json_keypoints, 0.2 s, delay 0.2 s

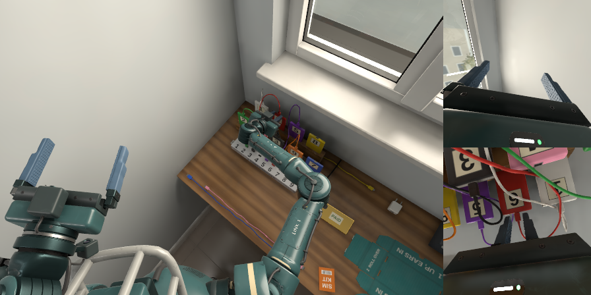R 660 -405 216, 55 -63 -55, 75 66 1, 24. L 323 -1 802, 97 -20 -11, 22 95 21, 110. Base. Camera 120 -249 1142, 43 8 -90, -13 -98 -15
{"right": {"points": [593.7, -329.2, 281.9, 643.2, -419.1, 215.8, 676.6, -390.0, 216.1]}, "left": {"points": [205.9, 22.7, 815.3, 336.9, 61.0, 815.8, 308.7, -62.9, 788.5]}, "base": [0.0, 0.0, 0.000]}

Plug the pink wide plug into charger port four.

{"right": {"points": [523.5, -277.0, 300.3, 572.9, -366.9, 234.3, 606.3, -337.8, 234.6]}, "left": {"points": [205.6, 22.8, 815.3, 336.6, 61.1, 815.8, 308.4, -62.9, 788.6]}, "base": [0.1, -0.1, 0.000]}
